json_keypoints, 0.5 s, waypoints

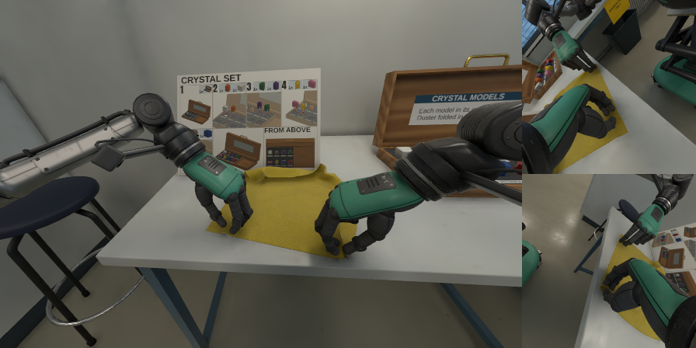R 486 -96 14, 1 1 -100, 20 98 1, 2, tips 16 43 120, 23 61 124, 6 59 123, -10 40 58, -21 40 52. L 527 111 15, 0 0 -100, 23 97 0, 9, tips 16 -39 122, 23 -64 125, 6 -62 124, -10 -40 64, -21 -39 58. Base. Head 6 5. Camera 293 10 266, 85 10 -51, 9 -99 -5
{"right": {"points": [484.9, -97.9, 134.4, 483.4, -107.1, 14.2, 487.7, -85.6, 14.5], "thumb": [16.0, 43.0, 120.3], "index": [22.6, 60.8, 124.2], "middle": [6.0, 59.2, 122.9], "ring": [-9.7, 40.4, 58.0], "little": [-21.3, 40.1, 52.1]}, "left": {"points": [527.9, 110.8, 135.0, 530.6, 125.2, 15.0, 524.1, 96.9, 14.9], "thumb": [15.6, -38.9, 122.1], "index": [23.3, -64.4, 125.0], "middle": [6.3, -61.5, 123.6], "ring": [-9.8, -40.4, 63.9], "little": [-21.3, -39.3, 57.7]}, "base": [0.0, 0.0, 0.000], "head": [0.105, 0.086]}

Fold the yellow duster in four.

{"right": {"points": [485.3, -98.3, 133.4, 483.9, -106.8, 13.2, 487.9, -87.1, 13.5], "thumb": [16.5, 50.4, 118.4], "index": [22.2, 52.2, 122.8], "middle": [6.1, 54.0, 122.1], "ring": [-10.6, 42.1, 55.9], "little": [-21.5, 41.7, 51.0]}, "left": {"points": [528.4, 110.9, 136.2, 534.9, 141.8, 16.3, 520.9, 81.3, 16.0], "thumb": [15.2, -18.8, 124.3], "index": [24.1, -79.9, 125.6], "middle": [6.3, -75.7, 125.2], "ring": [-9.7, -40.2, 65.0], "little": [-21.2, -39.3, 59.2]}, "base": [0.0, -0.2, 0.000]}
